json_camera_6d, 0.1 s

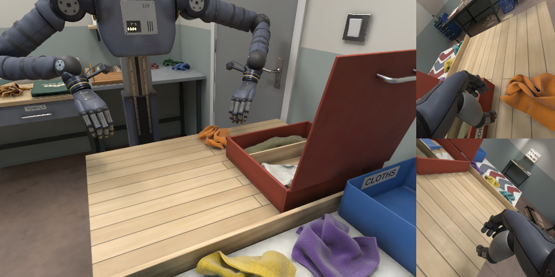R -324 -25 808, 12 88 46, 68 27 -69, 28, tips 15 25 124, 21 68 126, 4 68 125, -13 69 121, -28 70 109. L 114 -83 979, -1 89 45, 50 -39 77, 46, tips 15 -16 124, 21 -77 125, 4 -77 125, -12 -77 121, -28 -79 109. Base. Camera 1304, 1 -89 -46
{"right": {"position": [-0.324, -0.025, 0.808], "rotation": [0.727, -0.388, 0.566, 0.676, 0.267, -0.687], "gripper": 0.028, "thumb": [0.015, 0.025, 0.124], "index": [0.021, 0.068, 0.126], "middle": [0.004, 0.068, 0.125], "ring": [-0.013, 0.069, 0.121], "little": [-0.028, 0.070, 0.109]}, "left": {"position": [0.114, -0.083, 0.979], "rotation": [-0.864, -0.239, 0.444, 0.504, -0.386, 0.773], "gripper": 0.046, "thumb": [0.015, -0.016, 0.124], "index": [0.021, -0.077, 0.125], "middle": [0.004, -0.077, 0.125], "ring": [-0.012, -0.077, 0.121], "little": [-0.028, -0.079, 0.109]}, "base": [0.000, 0.000, 0.000]}

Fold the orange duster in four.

{"right": {"position": [-0.324, -0.025, 0.808], "rotation": [0.727, -0.389, 0.565, 0.676, 0.267, -0.687], "gripper": 0.028, "thumb": [0.015, 0.025, 0.124], "index": [0.021, 0.068, 0.126], "middle": [0.004, 0.068, 0.125], "ring": [-0.013, 0.068, 0.121], "little": [-0.028, 0.071, 0.109]}, "left": {"position": [0.112, -0.080, 0.980], "rotation": [-0.855, -0.229, 0.466, 0.519, -0.380, 0.765], "gripper": 0.045, "thumb": [0.015, -0.018, 0.124], "index": [0.021, -0.077, 0.125], "middle": [0.004, -0.078, 0.125], "ring": [-0.012, -0.073, 0.121], "little": [-0.028, -0.075, 0.109]}, "base": [0.000, 0.000, 0.000]}
